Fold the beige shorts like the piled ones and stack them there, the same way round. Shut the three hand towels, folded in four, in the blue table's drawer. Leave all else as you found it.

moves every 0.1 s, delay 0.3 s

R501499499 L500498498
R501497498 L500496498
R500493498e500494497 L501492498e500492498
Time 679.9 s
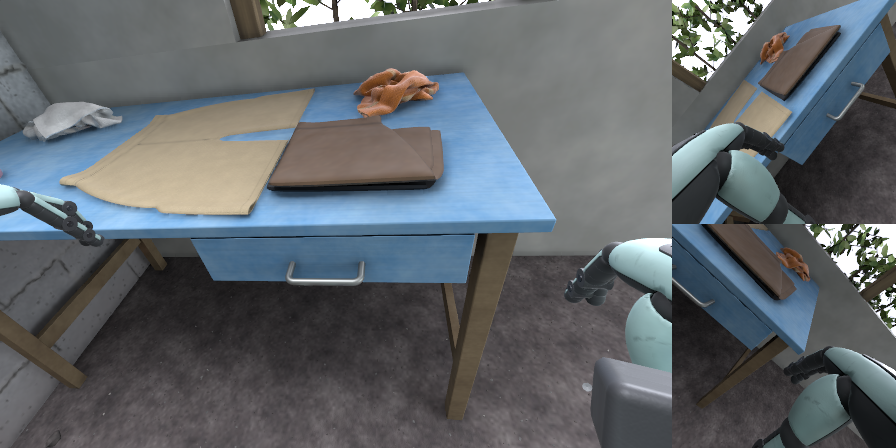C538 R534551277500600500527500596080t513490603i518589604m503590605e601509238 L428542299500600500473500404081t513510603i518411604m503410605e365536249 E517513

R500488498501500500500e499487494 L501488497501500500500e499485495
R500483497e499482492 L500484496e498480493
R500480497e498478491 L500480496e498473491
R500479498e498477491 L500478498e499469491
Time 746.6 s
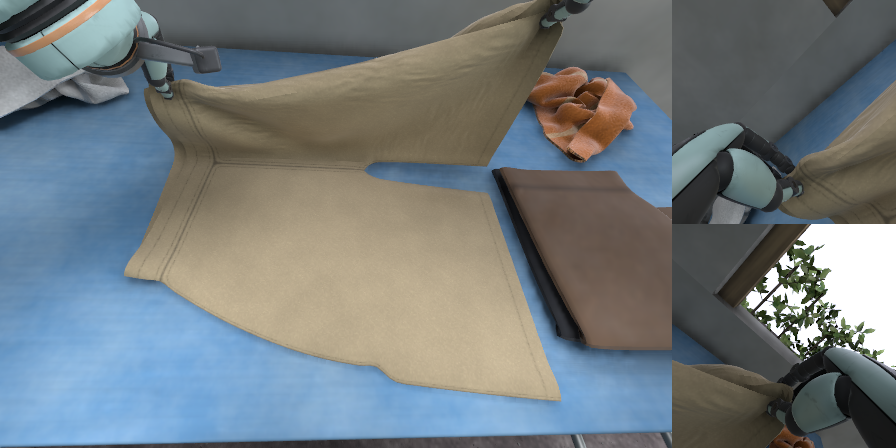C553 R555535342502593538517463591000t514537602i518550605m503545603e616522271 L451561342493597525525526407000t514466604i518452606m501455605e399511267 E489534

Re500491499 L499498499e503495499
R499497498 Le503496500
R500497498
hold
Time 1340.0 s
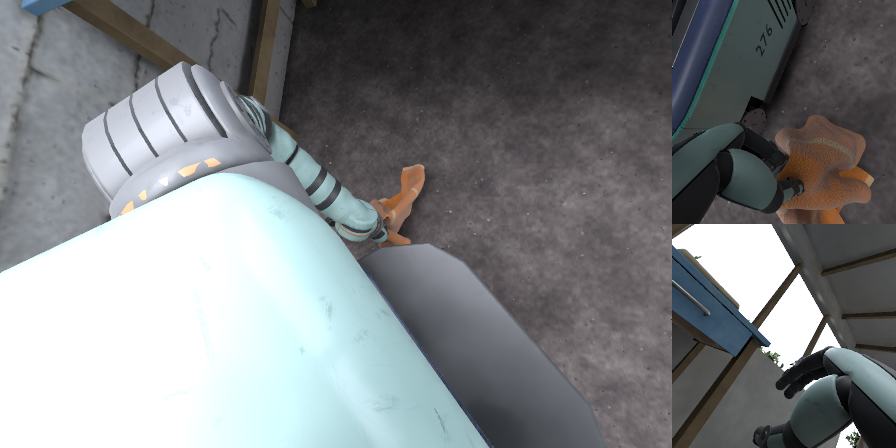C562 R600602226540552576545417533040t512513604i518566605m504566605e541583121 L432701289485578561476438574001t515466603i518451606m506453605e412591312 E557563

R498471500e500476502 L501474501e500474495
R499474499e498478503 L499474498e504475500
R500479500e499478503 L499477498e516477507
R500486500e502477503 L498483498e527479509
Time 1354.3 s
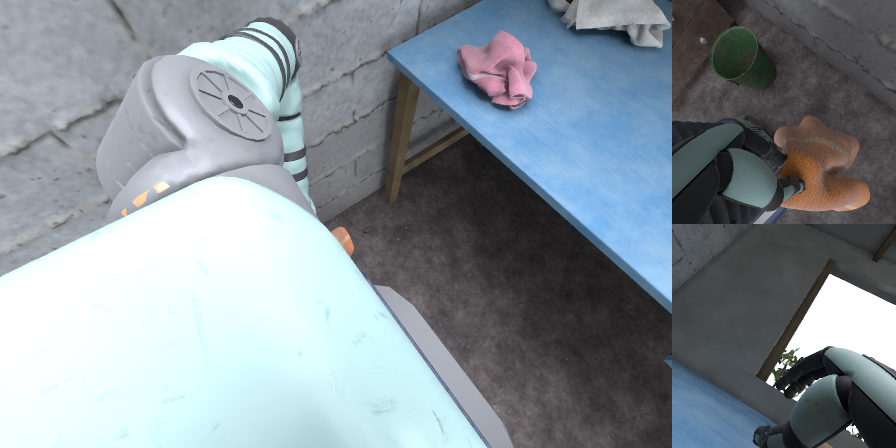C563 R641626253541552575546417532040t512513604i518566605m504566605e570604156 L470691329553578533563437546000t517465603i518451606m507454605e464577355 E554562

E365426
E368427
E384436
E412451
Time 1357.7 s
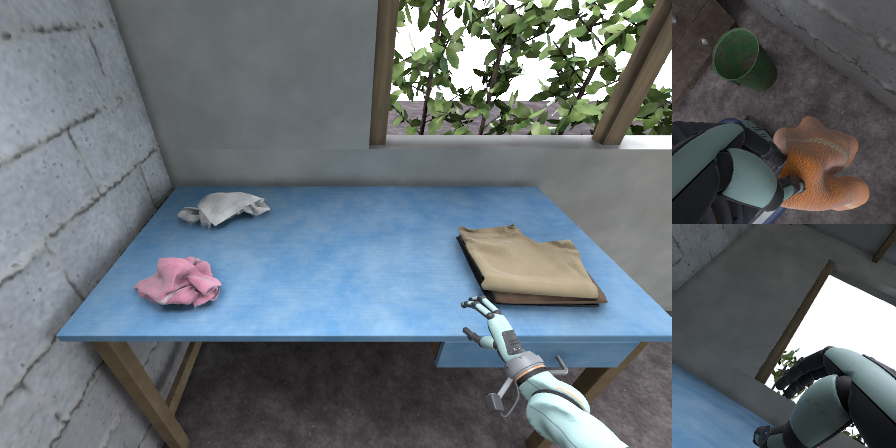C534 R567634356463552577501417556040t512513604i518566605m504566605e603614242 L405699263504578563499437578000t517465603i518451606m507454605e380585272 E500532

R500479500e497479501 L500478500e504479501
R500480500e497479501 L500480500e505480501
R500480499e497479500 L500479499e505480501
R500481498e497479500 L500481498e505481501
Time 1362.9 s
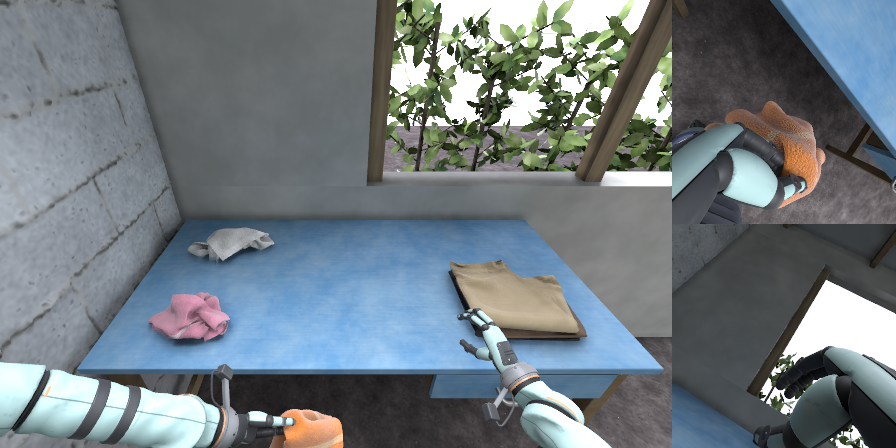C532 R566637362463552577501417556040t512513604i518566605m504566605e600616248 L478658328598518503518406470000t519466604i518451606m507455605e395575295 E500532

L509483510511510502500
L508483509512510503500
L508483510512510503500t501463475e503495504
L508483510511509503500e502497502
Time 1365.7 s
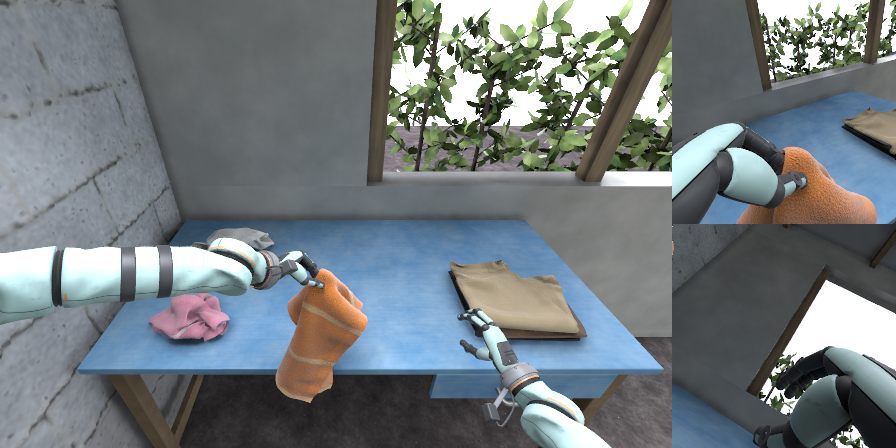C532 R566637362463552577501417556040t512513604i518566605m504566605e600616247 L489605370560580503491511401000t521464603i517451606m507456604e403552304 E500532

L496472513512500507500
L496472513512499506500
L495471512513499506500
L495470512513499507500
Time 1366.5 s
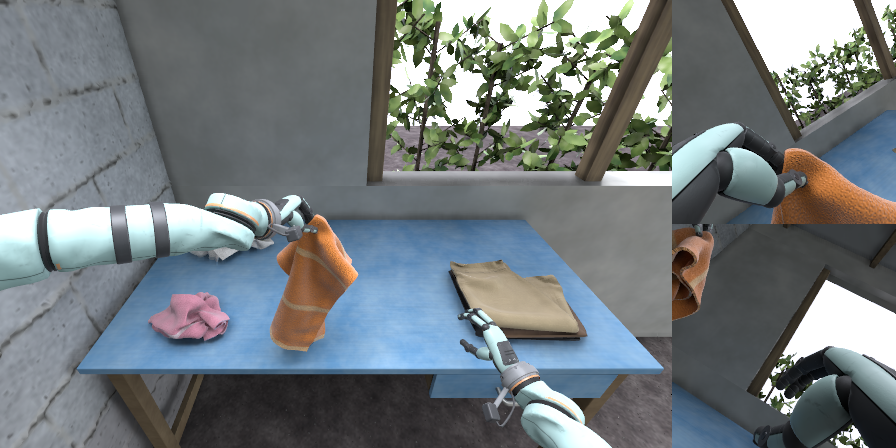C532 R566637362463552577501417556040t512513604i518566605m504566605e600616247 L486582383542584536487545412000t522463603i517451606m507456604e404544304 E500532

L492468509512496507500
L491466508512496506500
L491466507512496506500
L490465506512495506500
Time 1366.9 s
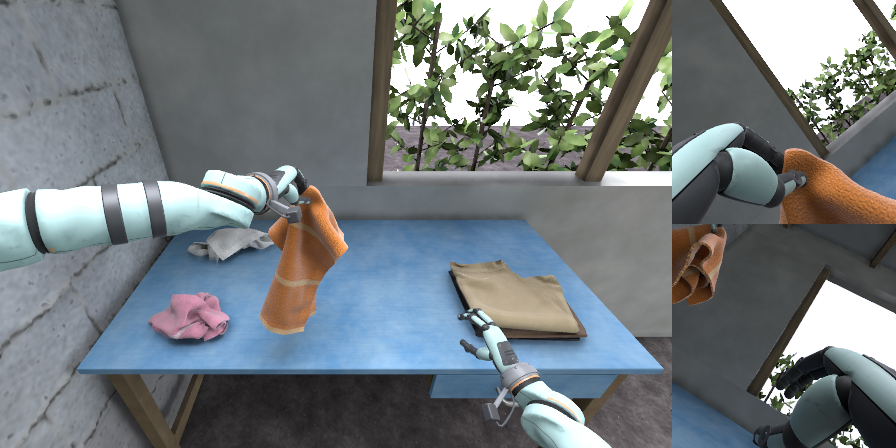C532 R566637362463552577501417556040t512513604i518566605m504566605e600616247 L482568389531579553486559420000t522463603i517451606m507456604e405539304 E500532

L490465505512495506500
L490467504511495505500e501490498
L493479502507496503500
hold
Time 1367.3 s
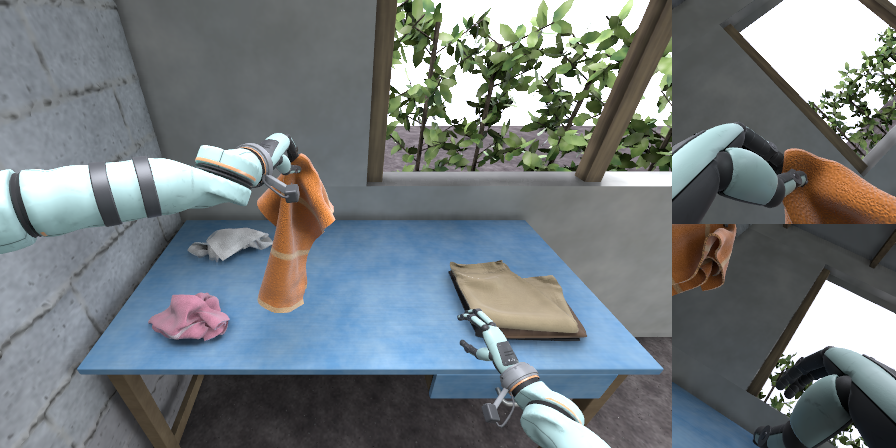C532 R566637362463552577501417556040t512513604i518566605m504566605e600616247 L478553393520570568485571431000t522463603i517451606m507456604e405536303 E500532

hold
hold
hold
hold
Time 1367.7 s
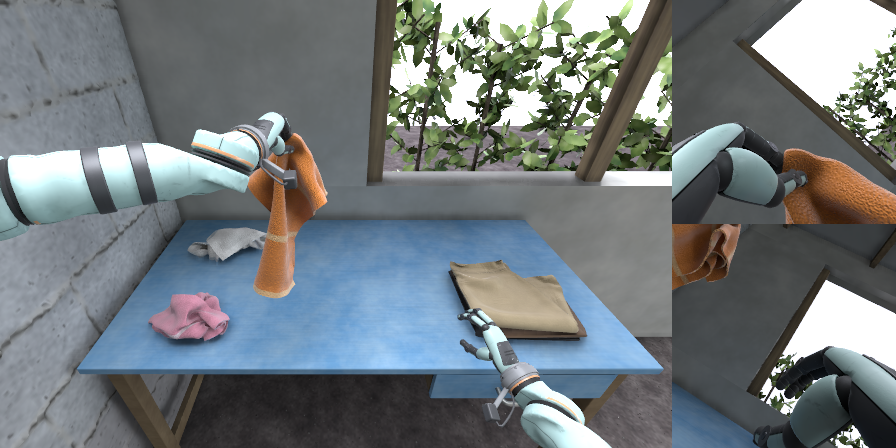C532 R566637362463552577501417556040t512513604i518566605m504566605e600616247 L476548394516567573485575435000t522463603i517451606m507456604e405534303 E500532

L499498497
hold
hold
hold
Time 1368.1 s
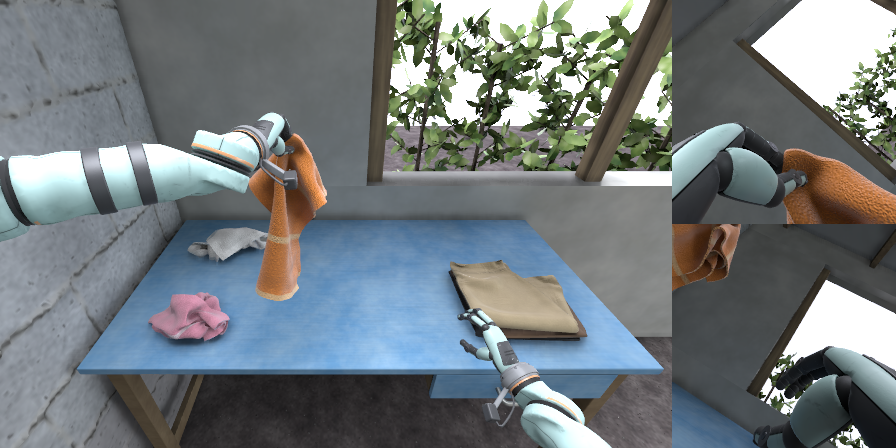C532 R566637362463552577501417556040t512513604i518566605m504566605e600616247 L476548394516567573485574435000t522463603i517451606m507456604e405534303 E500532

hold
hold
hold
hold
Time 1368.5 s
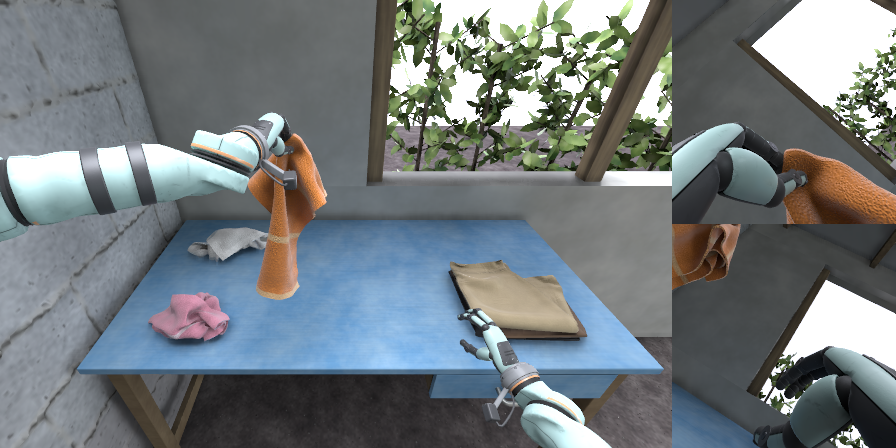C532 R566637362463552577501417556040t512513604i518566605m504566605e600616247 L476548394516567573485574435000t522463603i517451606m507456604e405534303 E500532

hold
hold
hold
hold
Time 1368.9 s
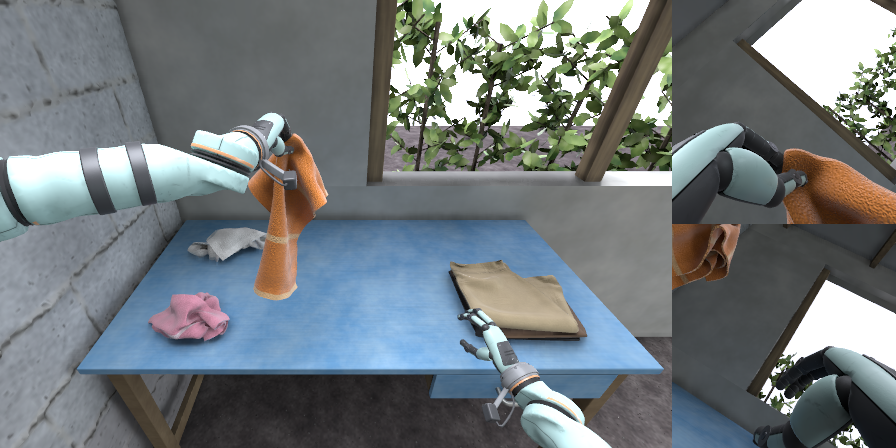C532 R566637362463552577501417556040t512513604i518566605m504566605e600616247 L476548394516567573485574435000t522463603i517451606m507456604e405534303 E500532

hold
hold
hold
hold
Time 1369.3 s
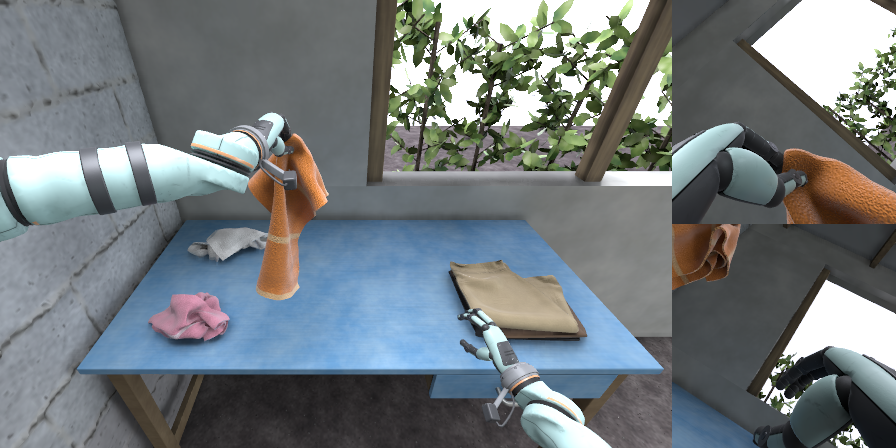C532 R566637362463552577501417556040t512513604i518566605m504566605e600616247 L476548394516567573485574435000t522463603i517451606m507456604e405534303 E500532

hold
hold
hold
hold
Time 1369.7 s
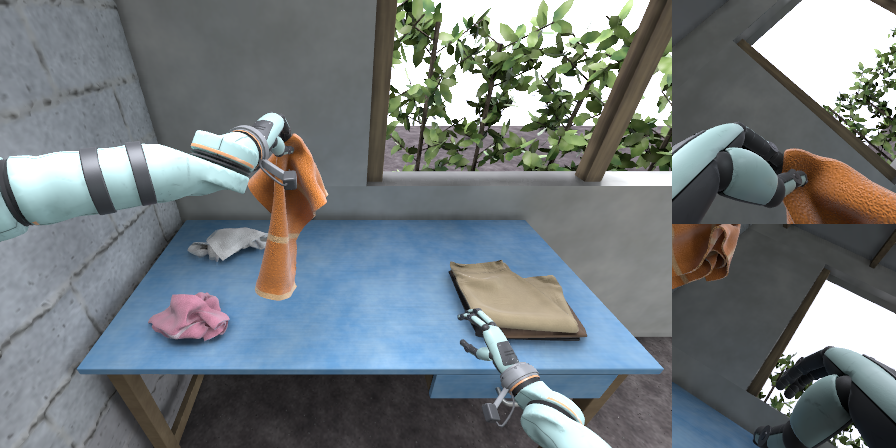C532 R566637362463552577501417556040t512513604i518566605m504566605e600616247 L476548394516567573485574435000t522463603i517451606m507456604e405534303 E500532

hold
R496499500500500503500t501499500i500501500m500501500
R492500501499500507500t501497500i500502500m500502500
R487501501498499512500
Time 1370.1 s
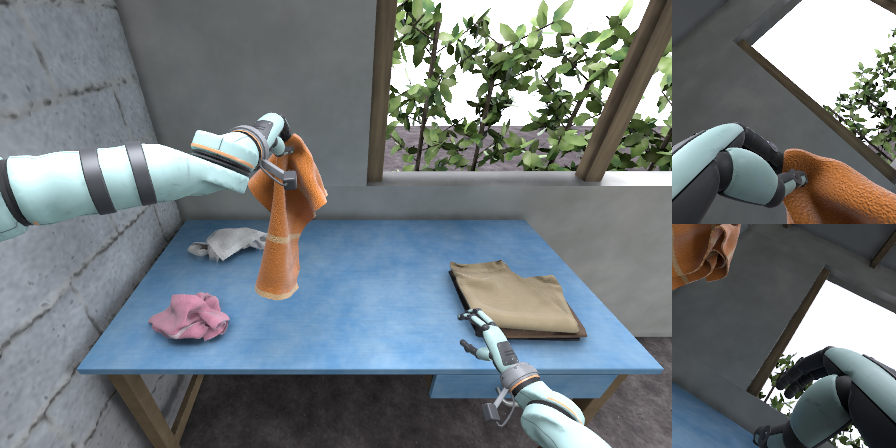C532 R566637362463552577501417556040t512513604i518566605m504566605e600616247 L476548394516567573485574435000t522463603i517451606m507456604e405534303 E500532

R483501502498499515500i500502500m500502500
R482501502498499516500t500498500i500502500
R482502502498499516500t500498500i500503500m500502500
R482502502498500516500t500498500m500502500
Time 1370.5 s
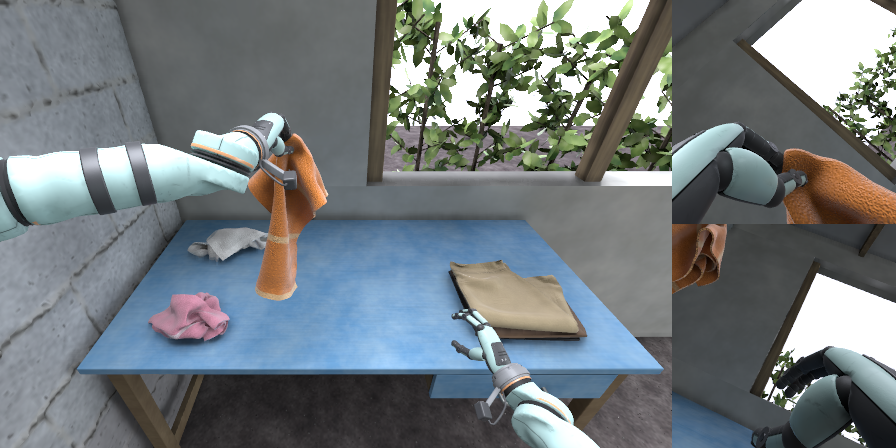C532 R562638363456548576512419558044t513511604i518567605m504568605e598617249 L476548394516567573485574435000t522463603i517451606m507456604e405534303 E500532

R482502502497500516500t500498500i500502500m500502500
R482502502497499515500t500498500i500502500m500502500
R482501502498499516500t500498500i500502500m500502500
R482502502498499516500t500497500i500502500m500503500
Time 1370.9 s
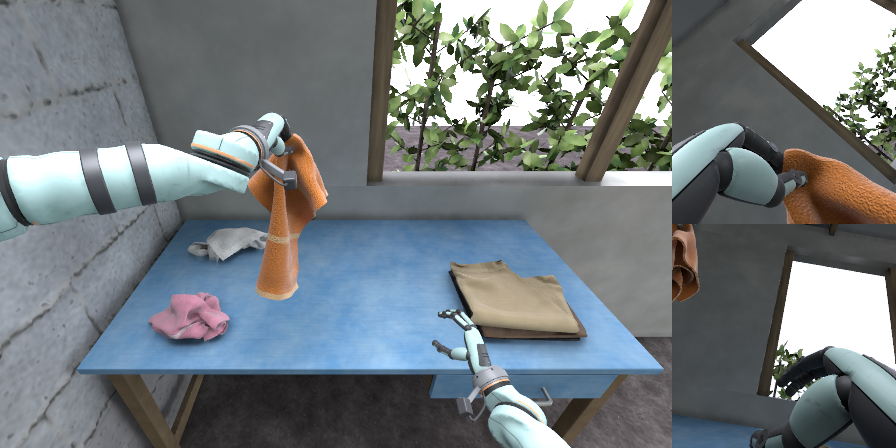C532 R553639365443536574533428561049t513509604i518570605m504570605e590620252 L476548394516567573485574435000t522463603i517451606m507456604e405534303 E500532

R482502502498499516500i500502500
R482502502497499516500t500497500i500502500m500502500
R481503502497499516500i500502500m500502500
R482502502498500516500t500498500i500502500m500502500
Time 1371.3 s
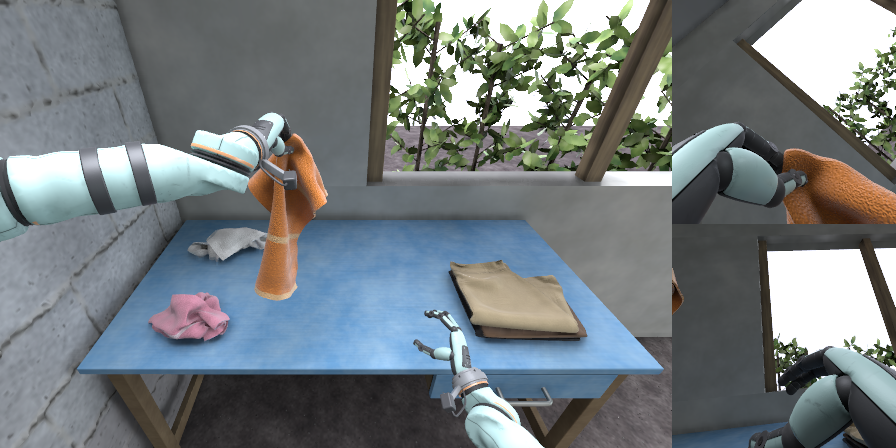C532 R545640366434523572549440563053t513506604i518572605m504573605e584622256 L476548394516567573485574435000t522463603i517451606m507456604e405534303 E500532

R482502502498500515500t500498500i500502500m500502500
R482502502498499515500t500497500i500503500m500502500
R482502502497499516500m500502500
R481503502497499516500t500497500i500503500m500503500
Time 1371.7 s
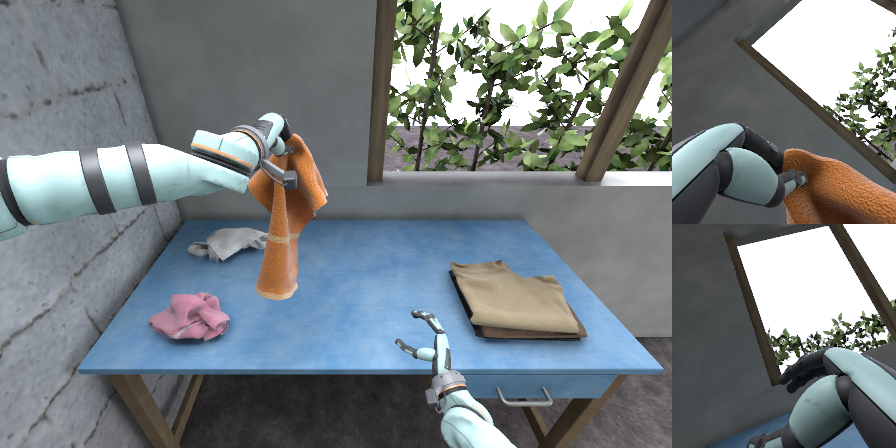C532 R536642368430509571561456566058t513504604i518575605m504575605e577623259 L476548394516567573485574435000t522463603i517451606m507456604e405534303 E500532

R481502502498499516500
R481502501498500516500t500498500i500502500m500503500
R481502502497500515500t500498500i500502500
R482503502497499515500t500498500i500502500m500502500
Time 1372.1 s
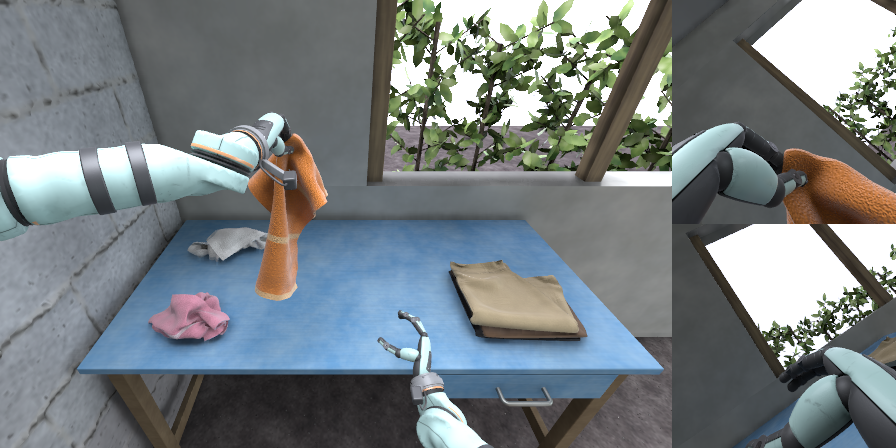C532 R528643369428493569569474568064t513501604i518578605m504578605e570623264 L476548394516567573485574435000t522463603i517451606m507456604e405534303 E500532

R483502502498499515500t500498500i500502500m500502500
R487501501498500512500
R491500500498500508500t500499500
hold
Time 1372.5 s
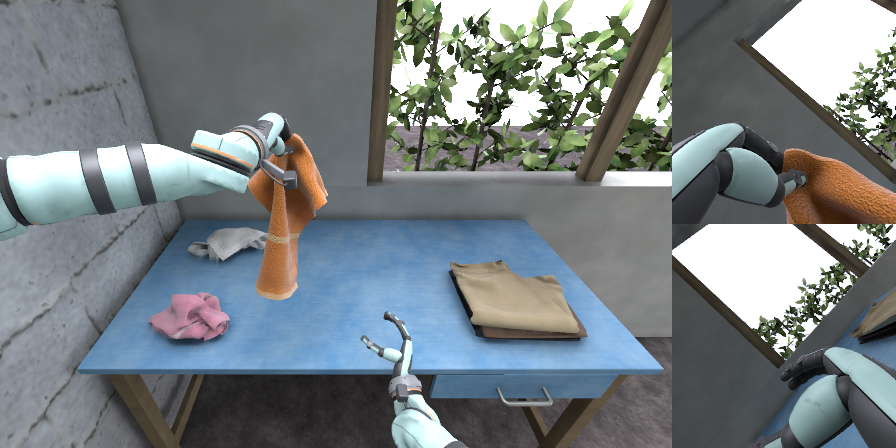C532 R520644371431478569572494569068t513499604i518580605m503580605e561622268 L476548394516567573485574435000t522463603i517451606m507456604e405534303 E500532

R499498499500500501500
hold
hold
R501499499
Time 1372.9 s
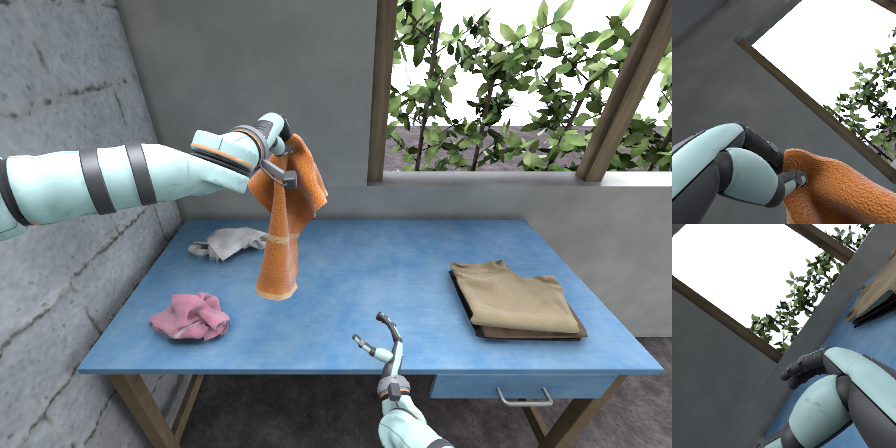C532 R518645371433474569572500570070t513498604i518581605m503581605e558621269 L476548394516567573485574435000t522463603i517451606m507456604e405534303 E500532

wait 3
B501500500
B510500500
B524500500
B536500500
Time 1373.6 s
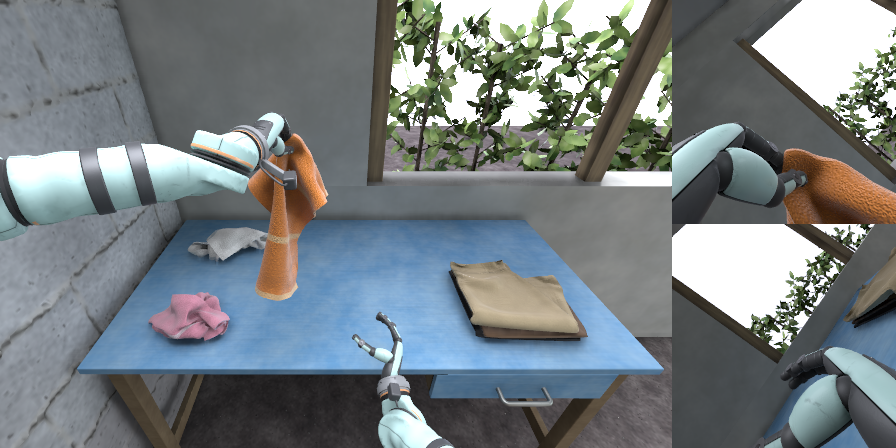C532 R518645371433474569572500570070t513498604i518581605m503581605e558621270 L476548394516567573485575435000t522463603i517451606m507456604e405534303 E500532

L500504510 B543500499
B543499499
B536499500
B522500500
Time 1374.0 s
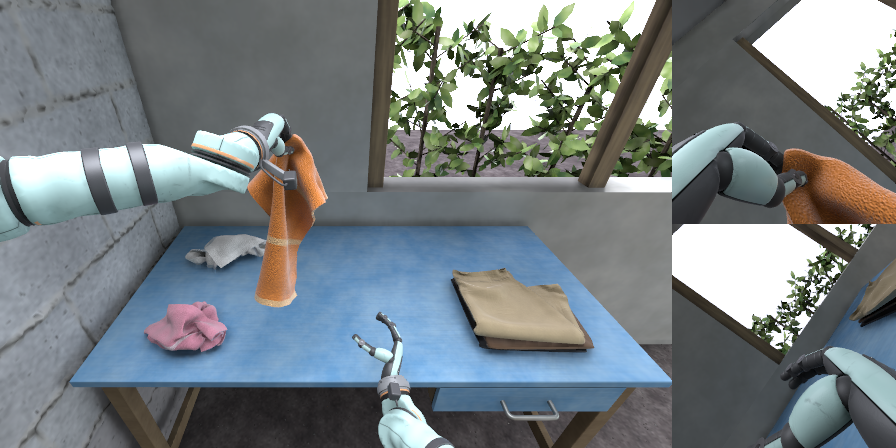C531 R518644372433474569572500569070t513498604i518581605m503581605e557621272 L476548395516567573485575435000t522463603i517451606m507456604e405534305 E500532

hold
hold
hold
hold
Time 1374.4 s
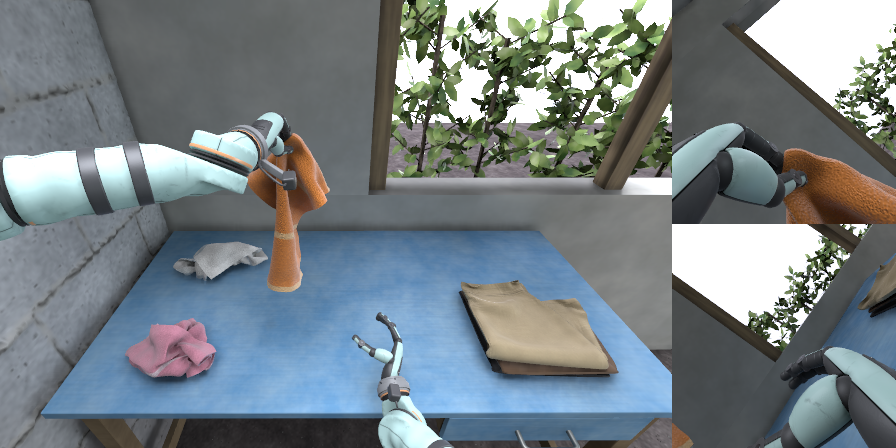C532 R518646368433475570572500570070t513498604i518581605m503581605e558622264 L476549392516567572485574434000t522463603i517451606m507456604e404533298 E500532

hold
hold
hold
hold
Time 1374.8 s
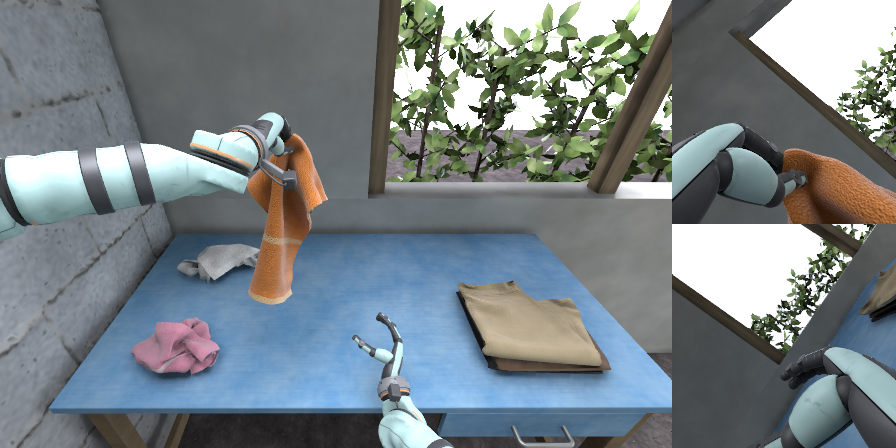C532 R518644372433474569572500570070t513498604i518581605m503581605e558621271 L476547394516567573485575435000t522463603i517451606m507456604e405534304 E500532

hold
hold
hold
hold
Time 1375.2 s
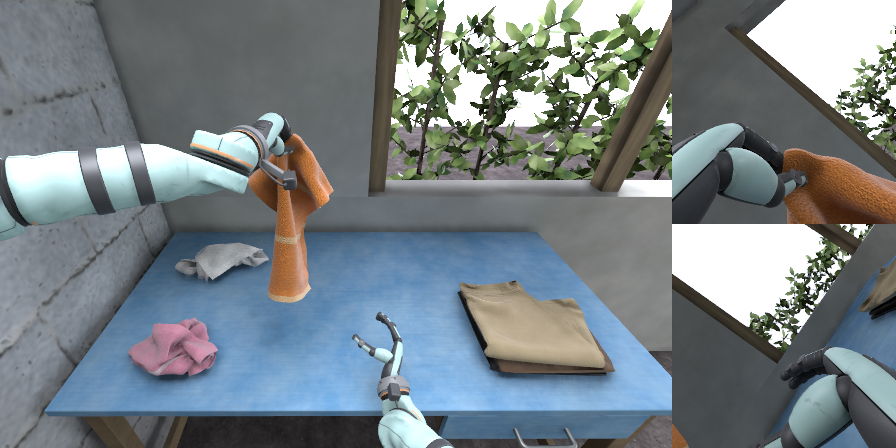C532 R518645371433474569572500570070t513498604i518581605m503581605e558621269 L476548393516567573485575435000t522463603i517451606m507456604e405533302 E500532

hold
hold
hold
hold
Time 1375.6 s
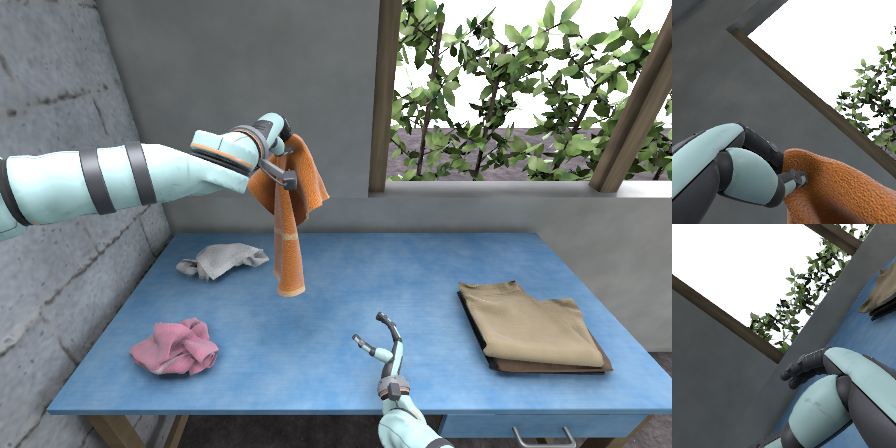C532 R518645371433474569572500570070t513498604i518581605m503581605e558621269 L476548394516567573485574435000t522463603i517451606m507456604e405534303 E500532

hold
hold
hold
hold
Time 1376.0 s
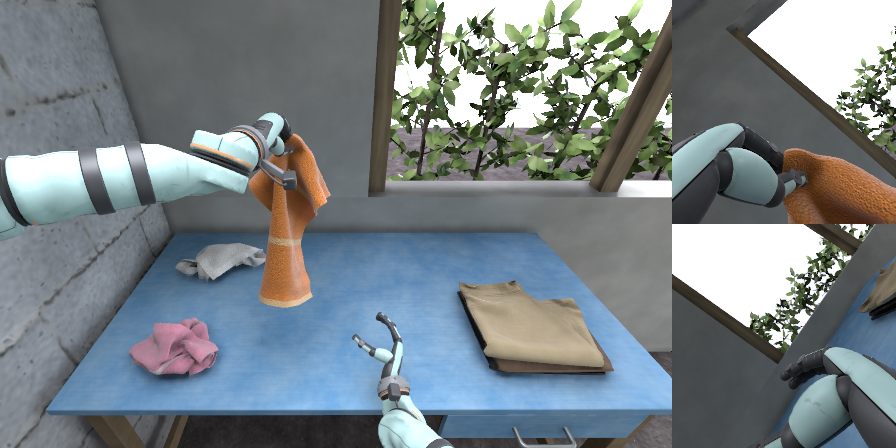C532 R518645371433474569572500570070t513498604i518581605m503581605e558621269 L476548394516567573485575435000t522463603i517451606m507456604e405534303 E500532

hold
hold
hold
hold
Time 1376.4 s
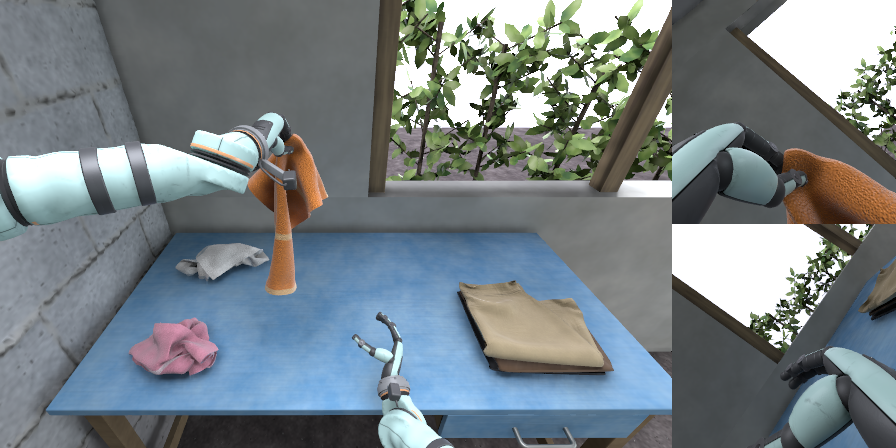C532 R518645371433474569572500570070t513498604i518581605m503581605e558621269 L476548394516567573485574435000t522463603i517451606m507456604e405534302 E500532

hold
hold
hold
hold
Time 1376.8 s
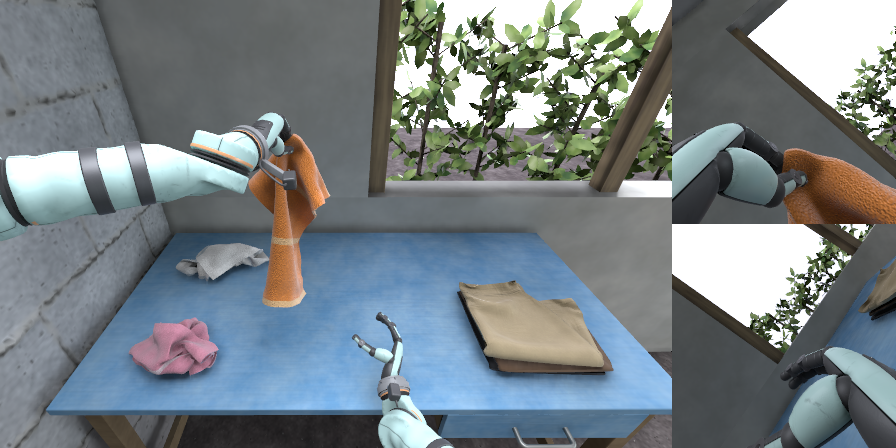C532 R518645371433474569572500570070t513498604i518581605m503581605e558621269 L476548394516567573485574435000t522463603i517451606m507456604e405534303 E500532

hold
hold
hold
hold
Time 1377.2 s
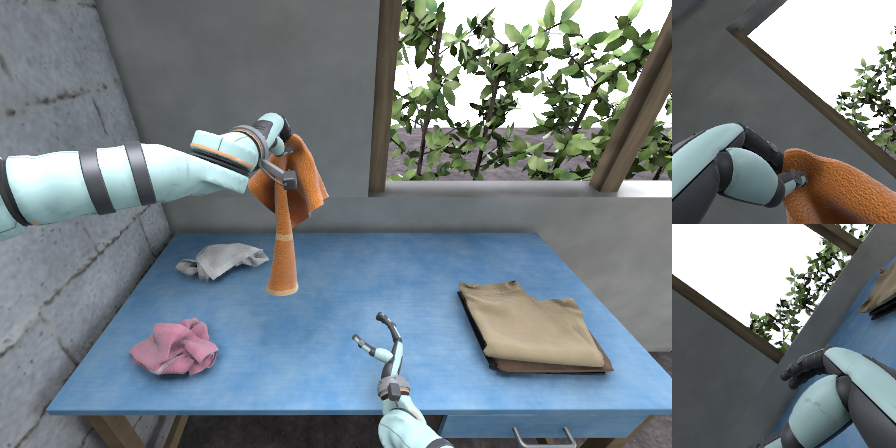C532 R518645371433474569572500570070t513498604i518581605m503581605e558621269 L476548394516567573485574435000t522463603i517451606m507456604e405534303 E500532

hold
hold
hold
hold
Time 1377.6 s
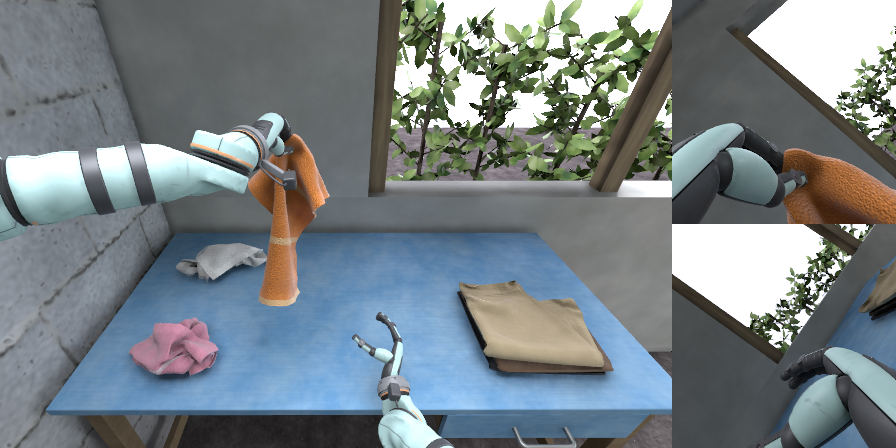C532 R518645371433474569572500570070t513498604i518581605m503581605e558621269 L476548394516567573485574435000t522463603i517451606m507456604e405534303 E500532

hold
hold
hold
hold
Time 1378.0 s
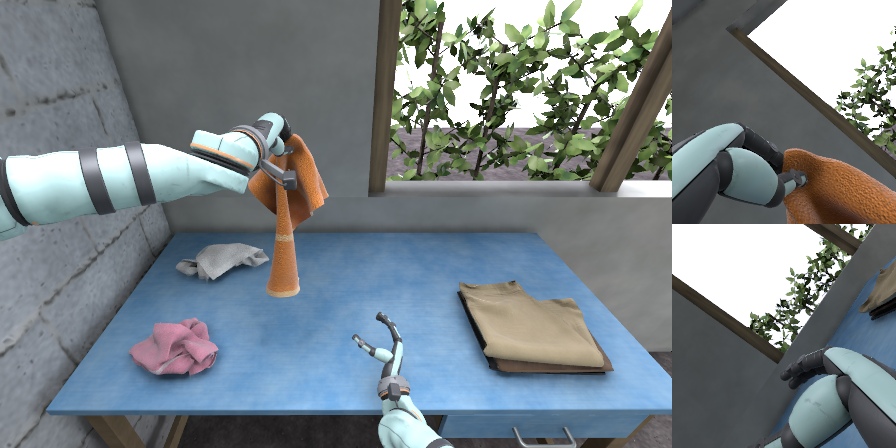C532 R518645371433474569572500570070t513498604i518581605m503581605e558621269 L476548394516567573485574435000t522463603i517451606m507456604e405534303 E500532

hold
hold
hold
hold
